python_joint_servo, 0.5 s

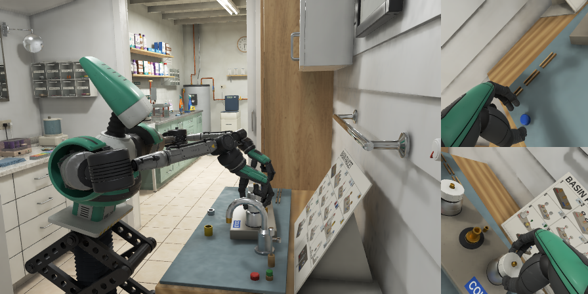R joints 119 47 -96 103 79 -60 36, 596 -100 107, 2 1 -100, 90 43 2, 39, tips 15 17 124, 24 71 126, 6 71 125, -10 43 56, -22 41 51. L joints 82 82 -63 103 83 -56 8, 574 381 54, 4 0 -100, -97 24 -4, 38, tips 15 -20 125, 24 -74 125, 6 -73 125, -10 -40 67, -22 -39 59. Torso joints 145. Base. Camera 713 -1161 470, -20 96 -17, 98 20 -2
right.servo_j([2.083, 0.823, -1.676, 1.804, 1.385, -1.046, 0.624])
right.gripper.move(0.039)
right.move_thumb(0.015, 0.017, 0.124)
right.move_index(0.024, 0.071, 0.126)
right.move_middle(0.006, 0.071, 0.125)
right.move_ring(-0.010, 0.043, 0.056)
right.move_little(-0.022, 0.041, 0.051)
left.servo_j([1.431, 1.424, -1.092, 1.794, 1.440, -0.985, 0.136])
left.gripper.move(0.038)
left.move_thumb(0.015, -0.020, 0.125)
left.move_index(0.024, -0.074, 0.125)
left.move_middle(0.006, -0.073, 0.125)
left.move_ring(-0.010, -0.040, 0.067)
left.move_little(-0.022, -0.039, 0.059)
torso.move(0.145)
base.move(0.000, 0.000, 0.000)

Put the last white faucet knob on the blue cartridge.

right.servo_j([2.088, 0.821, -1.669, 1.799, 1.394, -1.056, 0.618])
right.gripper.move(0.047)
right.move_thumb(0.014, 0.014, 0.125)
right.move_index(0.024, 0.075, 0.126)
right.move_middle(0.006, 0.076, 0.125)
right.move_ring(-0.011, 0.043, 0.056)
left.servo_j([1.378, 1.421, -1.117, 1.791, 1.411, -0.912, 0.145])
left.gripper.move(0.021)
left.move_thumb(0.015, -0.029, 0.124)
left.move_index(0.024, -0.065, 0.125)
left.move_middle(0.006, -0.063, 0.125)
